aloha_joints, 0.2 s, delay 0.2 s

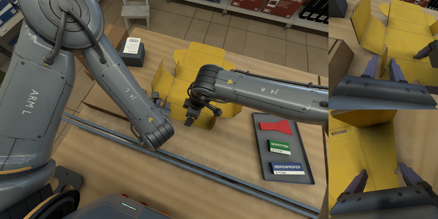R joints 105 10 -117 98 -64 15 86, 446 -30 878, -6 0 -100, -100 -2 6, 93. L joints 114 3 -132 134 -76 -46 44, 440 105 912, 75 1 -67, 1 -100 0, 36. Torso joints 360. Base. Camera 213 19 1467, 34 12 -93, 34 -94 0
[1.996, 0.048, -2.305, 2.331, -1.323, -0.803, 0.777, 0.38, 1.839, 0.176, -2.048, 1.704, -1.118, 0.262, 1.494, 0.99, 0.360, 0.000, 0.000, 0.000]

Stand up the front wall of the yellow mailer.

[1.979, -0.083, -2.382, 2.316, -1.386, -0.856, 0.962, 0.38, 1.822, 0.170, -2.058, 1.688, -1.110, 0.263, 1.484, 1.00, 0.357, 0.000, 0.000, 0.000]
